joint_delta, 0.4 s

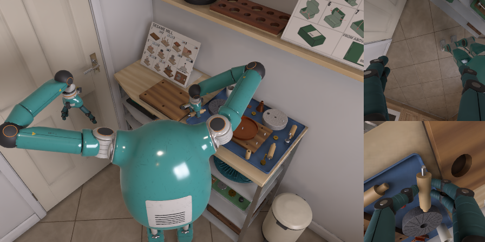R joints 112 69 -110 132 -109 63 -107, 402 -200 54, 31 -6 -95, 91 31 28, 18, tips 0 -17 145, 12 18 146, -12 17 146. L joints 80 121 -49 131 -57 94 -74, 251 377 239, 0 -1 -100, -35 -94 1, 126, tips 0 75 145, 12 -74 147, -12 -74 147. Torso joints 480. Base. Camera -726 14 1198, 68 -8 -73, -12 -99 0

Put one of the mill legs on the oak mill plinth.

R526359560271668596685485t500527486i500478491m500478491 L499499499500499500501500 B500500500
